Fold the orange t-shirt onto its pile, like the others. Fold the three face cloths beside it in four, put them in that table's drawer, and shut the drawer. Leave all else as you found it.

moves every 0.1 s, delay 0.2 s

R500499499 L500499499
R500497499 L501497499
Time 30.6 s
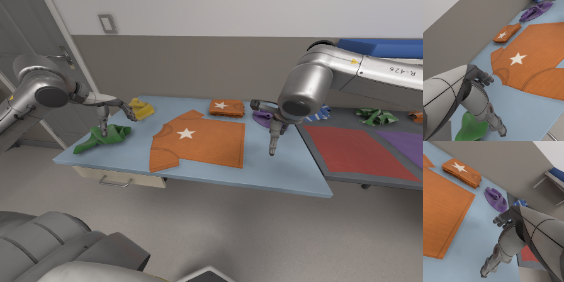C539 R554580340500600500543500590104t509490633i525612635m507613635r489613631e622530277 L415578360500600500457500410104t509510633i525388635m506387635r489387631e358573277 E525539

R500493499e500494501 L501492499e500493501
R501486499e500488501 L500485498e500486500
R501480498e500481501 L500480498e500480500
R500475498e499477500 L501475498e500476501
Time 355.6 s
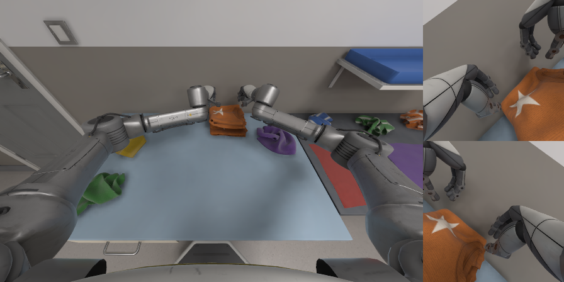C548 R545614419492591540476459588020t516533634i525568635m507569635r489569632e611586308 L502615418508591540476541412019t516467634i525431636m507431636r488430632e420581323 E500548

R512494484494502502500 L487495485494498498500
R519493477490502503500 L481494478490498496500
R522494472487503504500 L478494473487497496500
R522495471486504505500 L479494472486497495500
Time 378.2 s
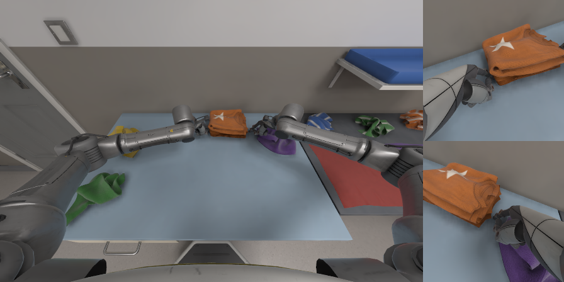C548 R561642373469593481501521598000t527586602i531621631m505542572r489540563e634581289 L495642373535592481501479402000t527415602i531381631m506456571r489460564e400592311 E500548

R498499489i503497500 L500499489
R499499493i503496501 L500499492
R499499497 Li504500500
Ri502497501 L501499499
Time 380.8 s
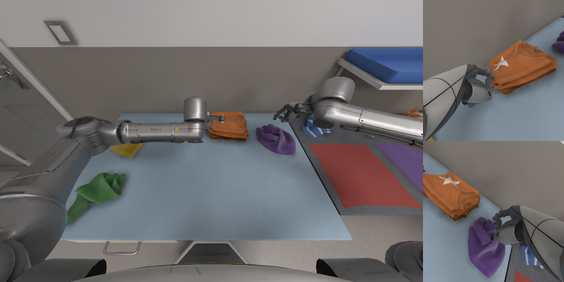C548 R584608362495600493492507599000t527586602i531619631m505542572r489540563e648554273 L498622366508600499499499400000t527415602i531382631m506456571r489460564e407580319 E500548

R510497495503500498500 L500516496
R505498497 L499510497
Rm501501498
hold
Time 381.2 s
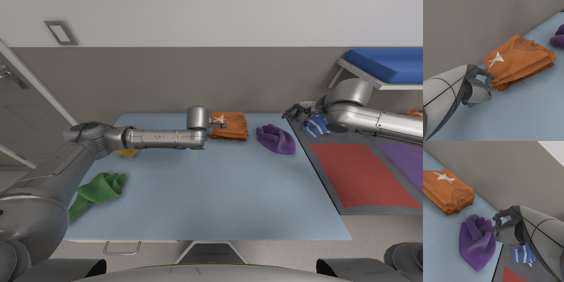C548 R592606360500600499491501600000t527586602i531619631m505542571r489540563e651549265 L499631365508600499499499400000t527415602i531382631m506456571r489460564e407585318 E500548

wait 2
Li499500500
L499495498
L498488497
L497481495501501500500
R499499499501500499500 L496476492501503500500
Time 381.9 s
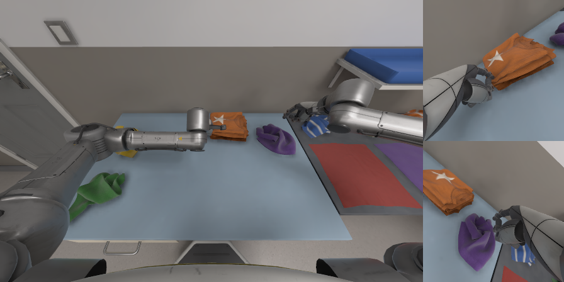C548 R592606360500600499491501600000t527586602i531619631m506543570r489540563e651549265 L499630365508600499499499400000t527415602i531381631m506456571r489460564e407584318 E500548

L497475489501506501500e494483503
L498476486501509503500e494480504
L500479482500511504500i501500500
L500481479500512504500
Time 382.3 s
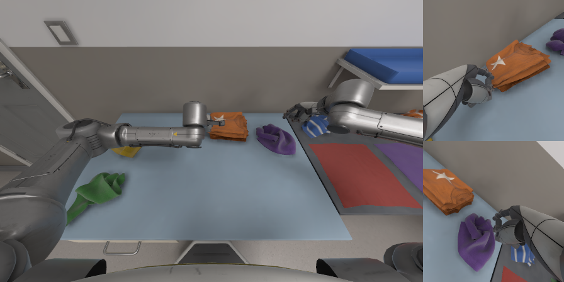C548 R593606360500600500491500600000t527586602i531619631m506543570r489540563e651550265 L498622362508600500495500400000t527415602i531381631m506456571r489460564e405580318 E500548

R499498499 L500484479500511504500
L499489482500508503500
L499494487500505502500
hold
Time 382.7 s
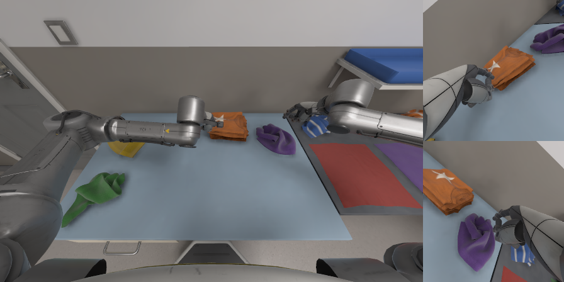C548 R592606360500600500491500600000t527586602i531619631m506543570r489540563e651549265 L498613354501600500477501403000t527415602i531381631m506456571r489460564e402572319 E500548

hold
L499499499
hold
Lt500502503i499500501
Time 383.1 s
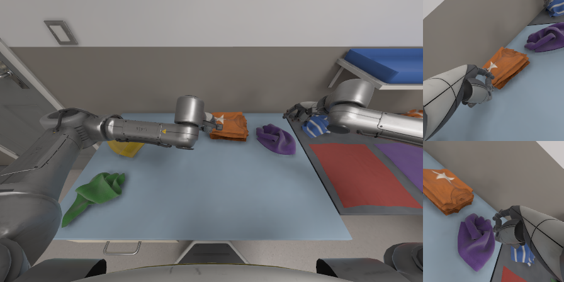C548 R593606360500600500491500600000t527586602i531619631m506543570r489540563e651549265 L498612351500600500474500403000t527415602i531381631m506456571r489460564e402572319 E500548

Lt496515516i495502502m501500500
Lt489549533i490504503m501500502r500499502
Lt484578531i488506503m501498505r500498504
Lt486573518i491505502m500496508r500499505
Lt491554500i494504501m500497507r500498505
